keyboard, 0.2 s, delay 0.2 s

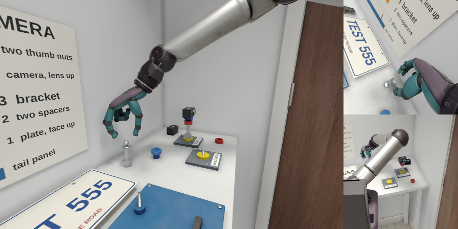R -134 154 443, 0 100 0, -99 0 -16, 42, tips 15 18 124, 23 75 126, 6 76 125, -10 40 66, -22 39 60. Base. Camera 259, 0 22 98, 100 -1 0

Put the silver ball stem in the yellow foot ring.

> d1 f12 s1
